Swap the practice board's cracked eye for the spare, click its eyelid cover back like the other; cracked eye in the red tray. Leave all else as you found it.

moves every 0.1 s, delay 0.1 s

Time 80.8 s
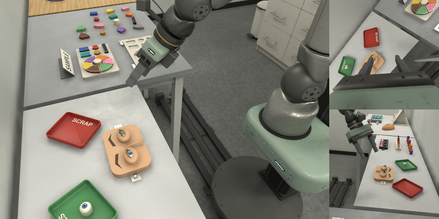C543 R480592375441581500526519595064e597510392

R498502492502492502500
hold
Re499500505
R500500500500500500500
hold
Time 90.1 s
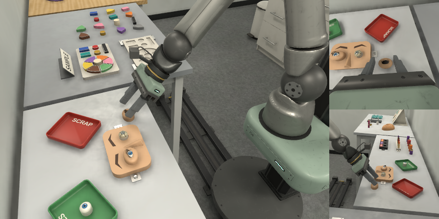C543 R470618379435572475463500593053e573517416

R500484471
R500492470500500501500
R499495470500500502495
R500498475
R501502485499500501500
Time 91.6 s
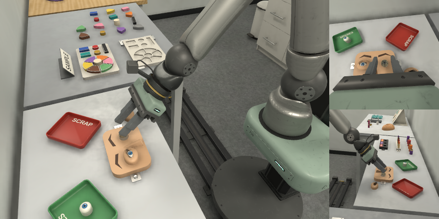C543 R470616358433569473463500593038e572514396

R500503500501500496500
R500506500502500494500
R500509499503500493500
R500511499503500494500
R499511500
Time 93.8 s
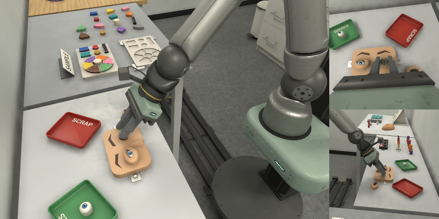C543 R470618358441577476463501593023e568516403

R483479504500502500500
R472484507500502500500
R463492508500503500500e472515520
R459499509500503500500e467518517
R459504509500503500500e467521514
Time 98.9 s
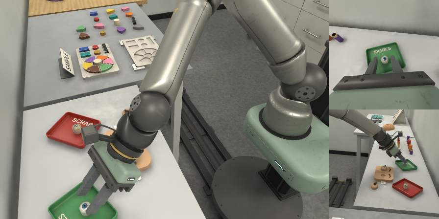C543 R457621309442570457441501581038e531540403

R497507498
R499504500
hold
hold
hold
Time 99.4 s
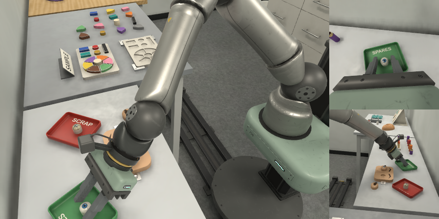C543 R456624308442569457441500581038e529541403

R500500499500500500474
hold
R500500500
hold
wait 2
R500495500
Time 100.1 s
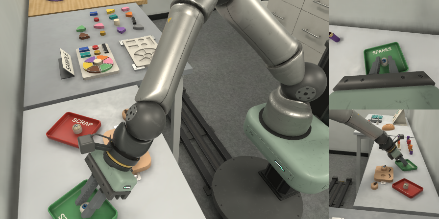C543 R456624308442569457441500581023e529541403

R500489500
R500483500
R500480502
R503479512500502500500
R506480524500504500500
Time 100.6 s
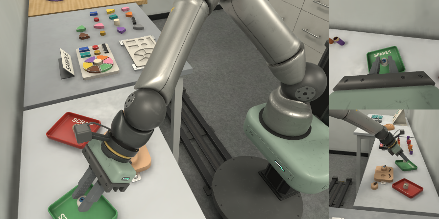C543 R457615310442569458442500581023e534537405

R509483534500505500500
R510489540500505500500e532478515
R511494542500506500500e533479513
R512496542500506500500e533481512
R511498543500506500500e533483509
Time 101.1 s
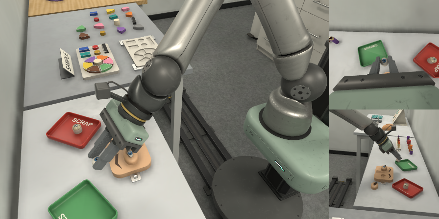C543 R463609334437569465452500588023e551525413

R511500543500506500500e532484506
R512503542500506499500e531486502
R511507541501506499500e528488500
R509512535501506500500e517494503
R507517527500505500500e503502512
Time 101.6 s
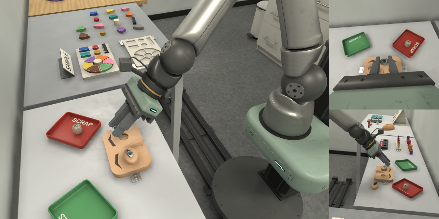C543 R469611354434569472461500592023e567519415

R504518515
R501516504
R500512500
R500508499
R500505499
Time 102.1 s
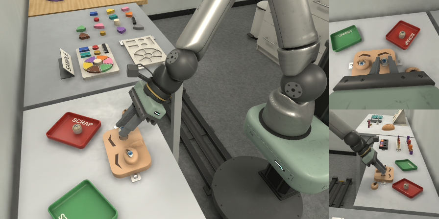C543 R470619358433569473463500593023e561524424

hold
hold
R500500500
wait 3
R500501500
R500503500
R500505500
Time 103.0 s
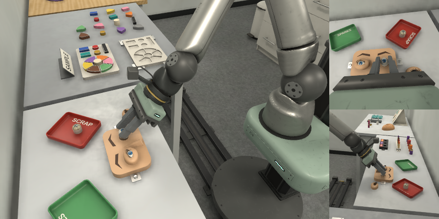C543 R470620358433569473463500593023e559525425

R500505500
R500504500
R500503500
hold
hold
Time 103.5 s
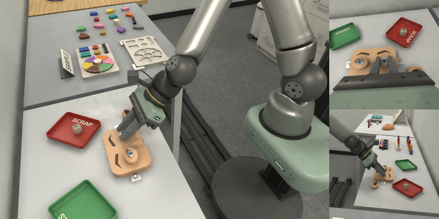C543 R470622358433569473463500593023e557527427

hold
R500500500500500500516
hold
hold
hold
R500498500
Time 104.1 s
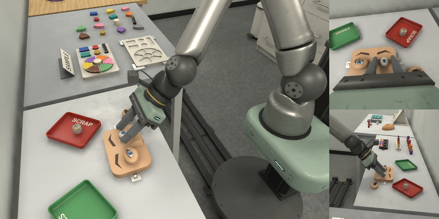C543 R470622358433569473463500593039e557527427

R500494500
R500490500
R500487500
R501486506500500500508
R503486516
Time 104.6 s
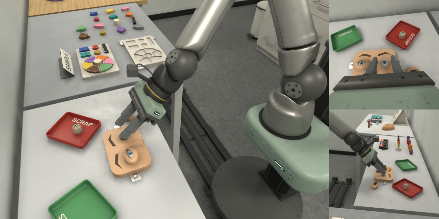C543 R470617359433569473463500593047e564521421

R506489526500500500512
R508494534
R508500539
R507504539
R505508532
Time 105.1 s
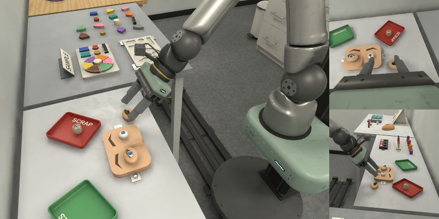C543 R474614377433569473463500593059e577518423

R502511521
R500510511
R500506505
R500503501
hold
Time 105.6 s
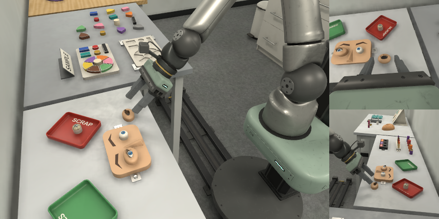C543 R474618384433569473463500593059e577522433

hold
hold
R497503499
R494506497
R492510497500501500500
R492511496
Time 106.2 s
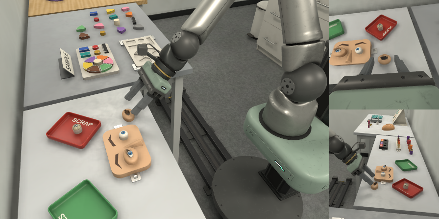C543 R473620383433569473463500593059e572525437

R493512497
R495511498
R497508499
R499504500
hold
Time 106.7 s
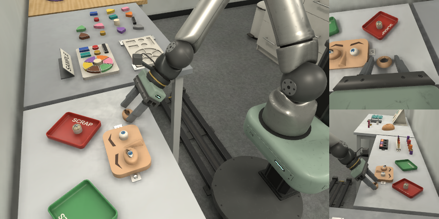C543 R470626382433569474464500593059e566531443

hold
R500500500500500500477
hold
hold
hold
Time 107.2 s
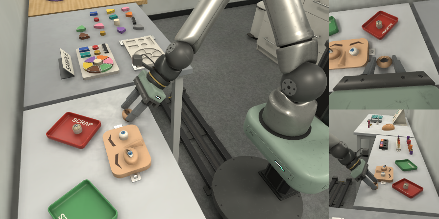C543 R470626382433569474464500593047e566531443

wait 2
R500495499
R500488499
R500483500
R500480498
R500478487
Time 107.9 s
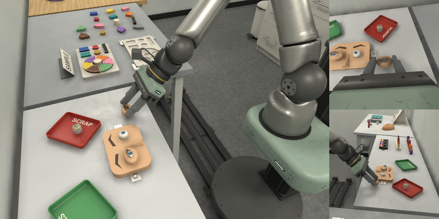C543 R470618381433569474464500593047e571523433

R500477473
R500485460e504482448
R501495454e491496474
R500505461500499500500e480507503
R500510474e475512515
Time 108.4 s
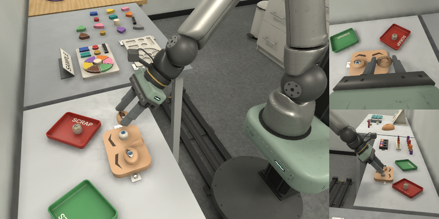C543 R470614361433570474463500593047e570517415

R499508486e482510514
R500505496
R500503500
R500502500
hold
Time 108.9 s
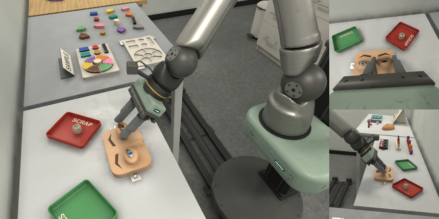C543 R470617358433569473463500593047e564521419

hold
hold
R500505500
R500510500
R500510500
R500509500
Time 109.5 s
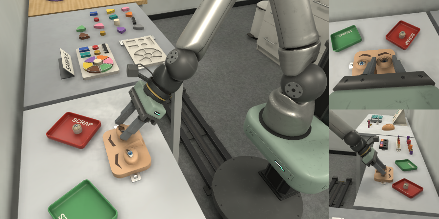C543 R470619358433569473463500593047e561524423

R500508500
R500507500
R501506500
R501509501
R501510501
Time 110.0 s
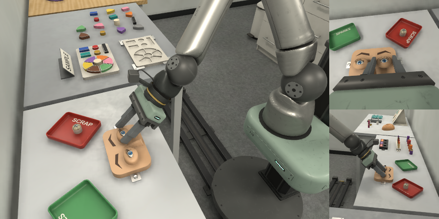C543 R470622358432568473463500593047e557527427

R501511501
hold
hold
hold
R500505500
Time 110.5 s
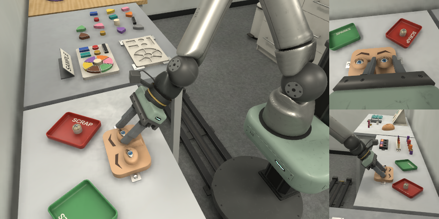C543 R470622358432568473463500593047e557528428

R500501500
R500499500
R500498501
hold
hold
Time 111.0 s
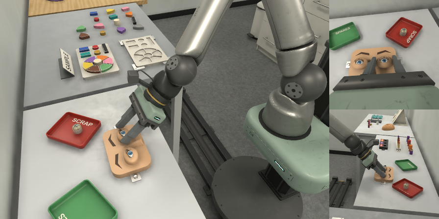C543 R470622358433570473463500593047e558526425

hold
R501499501500500500515
hold
R501500500
hold
R500500500
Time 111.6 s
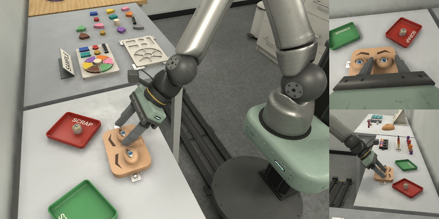C543 R470622358433570473463500593062e558526425

R500495500
R501489500
R503482501499500501500
R504476502498500503500
R505474502498500504500
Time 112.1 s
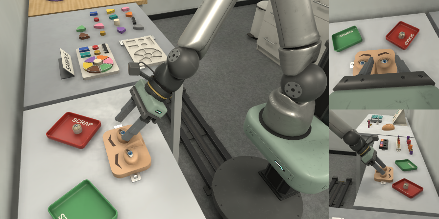C543 R471614358432568472463501593062e567520421

R506476502499500504500
R506481502499500504500
R505486502499500503500
R503491502499500502500e511497501
R503495500
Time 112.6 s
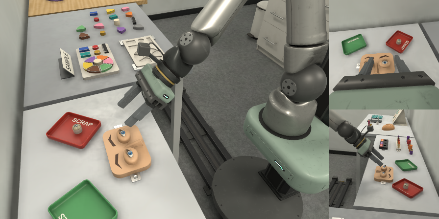C543 R474605359428563471463500593062e577517419

R501498501
hold
hold
hold
R500500500
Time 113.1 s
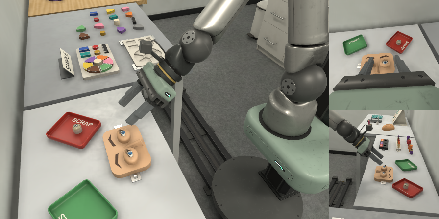C543 R474604360428563471463500593062e578516419

hold
hold
hold
hold
hold
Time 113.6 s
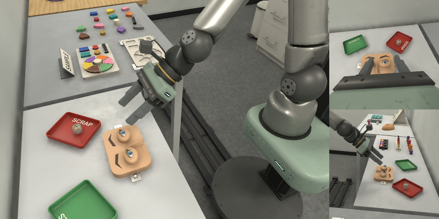C543 R474604360428563471463500593062e578516419

done
